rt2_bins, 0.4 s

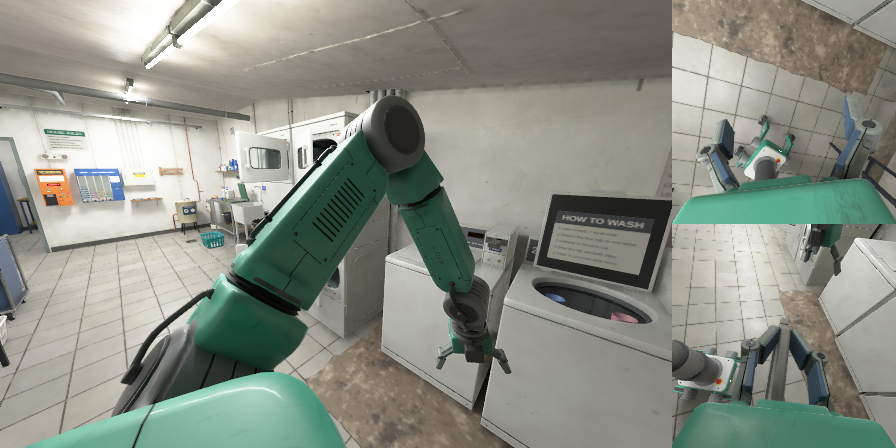R 418 -24 1205, -2 85 -52, 100 2 0, 12. L 527 357 1088, 33 7 -94, 76 -62 22, 116. Base. Head 68 14. Camera 80 78 1537, 36 90 -24, 93 -37 -1

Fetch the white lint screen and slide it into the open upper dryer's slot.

0 128 130 128 128 128 128 255 128 129 127 128 128 128 0 116 174 130 128 128
